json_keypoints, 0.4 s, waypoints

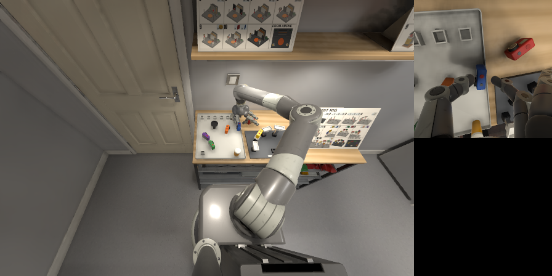R 691 -102 70, -3 -16 -99, -16 -97 16, 35, tips 0 -30 175, 30 122 159, 0 28 178, -30 125 157. Base. Camera 10 156 889, 55 -1 -84, -1 -100 0
{"arm": {"points": [694.0, -82.9, 188.7, 695.2, -74.9, 65.9, 686.6, -128.2, 74.6], "thumb": [0.0, -30.0, 175.4], "index": [30.3, 122.2, 159.2], "middle": [0.0, 28.0, 177.8], "ring": [-30.3, 124.5, 156.8]}, "base": [0.0, 0.0, 0.000]}

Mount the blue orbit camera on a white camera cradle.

{"arm": {"points": [693.1, -83.7, 164.1, 695.2, -75.5, 41.3, 686.4, -129.2, 49.9], "thumb": [0.0, -30.7, 175.3], "index": [30.3, 126.0, 155.4], "middle": [0.0, 28.1, 177.8], "ring": [-30.3, 124.0, 157.6]}}
